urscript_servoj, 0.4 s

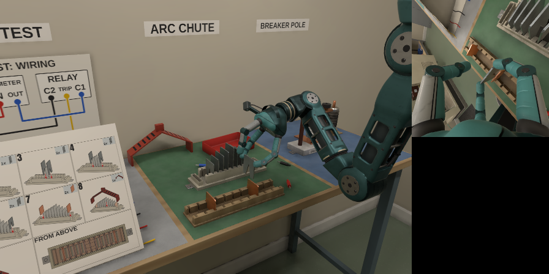R joints 25 5 127 87 -95 132, 418 77 995, 27 64 -72, -28 -66 -70, 51, tips 0 -30 150, 32 18 152, -30 18 152. Torso joints 666. Base. Camera 41 744 1361, 57 -73 -38, -79 -62 -1
servoj([0.4318, 0.0856, 2.2153, 1.5173, -1.6663, 2.2992])
rq_move(167)
set_thumb([0.000, -0.030, 0.150])
set_index([0.032, 0.018, 0.152])
set_middle([-0.030, 0.018, 0.152])
set_torso([0.666])
set_base([0.000, 0.000, 0.0000])

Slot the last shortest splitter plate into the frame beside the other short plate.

servoj([0.6305, 0.2639, 1.9548, 1.6302, -1.8218, 2.2184])
rq_move(193)
set_thumb([0.000, -0.029, 0.150])
set_index([0.022, 0.013, 0.149])
set_middle([-0.021, 0.012, 0.149])
set_base([0.000, 0.000, -0.0004])
